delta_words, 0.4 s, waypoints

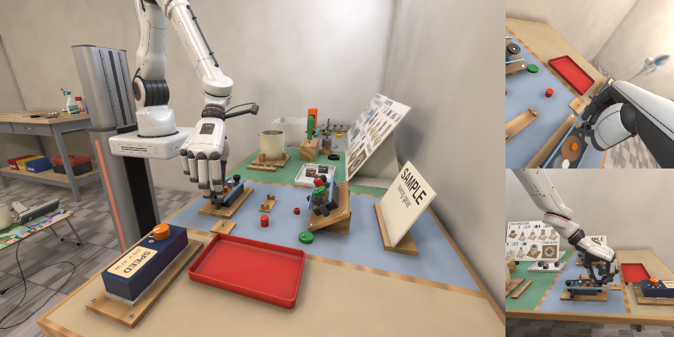R -104 269 573, 0 100 -1, -15 -1 -99, 18, tips 22 44 177, 34 83 179, 8 85 178, -14 57 94, -30 55 84. Base. Camera 340, -1 34 94, 100 3 0

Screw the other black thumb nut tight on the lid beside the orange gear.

R left 2 away 1 cw 18 close 18t500507498i499493498m500496499r500500499l500500499 B500500500
